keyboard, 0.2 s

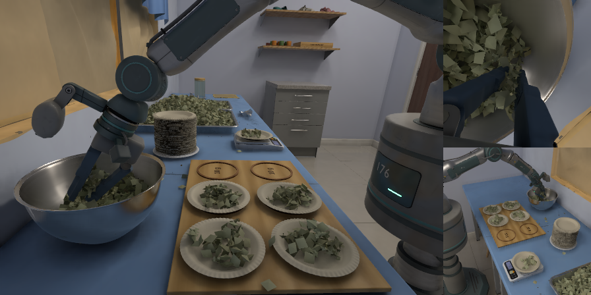R -266 248 418, -52 84 -15, -80 -54 -28, 13. Base. Camera 342, 1 33 94, 100 -3 0

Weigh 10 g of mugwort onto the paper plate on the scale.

> r23 w6 k1 e4 j6 x1
